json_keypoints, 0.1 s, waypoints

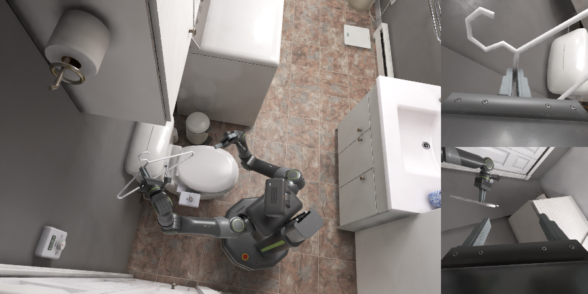R 480 43 1017, -8 73 68, -18 -68 71, 90. L 542 471 1149, 96 -12 -26, -28 -54 -79, 7. Camera 44 569 2459, 27 -31 -91, -61 -78 9
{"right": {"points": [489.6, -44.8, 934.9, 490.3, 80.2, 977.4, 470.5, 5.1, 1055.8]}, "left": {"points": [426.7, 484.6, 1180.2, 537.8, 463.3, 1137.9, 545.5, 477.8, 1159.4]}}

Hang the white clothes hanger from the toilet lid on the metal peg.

{"right": {"points": [489.7, -45.1, 934.8, 490.5, 80.2, 977.0, 470.6, 4.3, 1055.9]}, "left": {"points": [391.9, 514.2, 1196.9, 506.7, 498.7, 1163.8, 511.1, 509.1, 1180.3]}}
